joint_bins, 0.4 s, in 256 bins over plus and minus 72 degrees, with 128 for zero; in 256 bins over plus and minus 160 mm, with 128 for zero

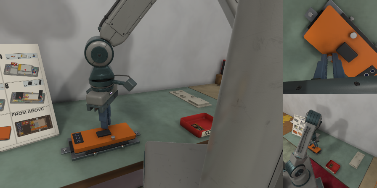R joints -22 35 45 124 -52 40 -152, 288 343 46, 10 -4 -99, -97 22 -11, 10. Torso joints 481. Base. Camera -196 232 325, 94 1 -34, 3 -100 5

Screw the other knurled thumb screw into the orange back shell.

135 132 132 126 135 128 118 17 128 128 128 128
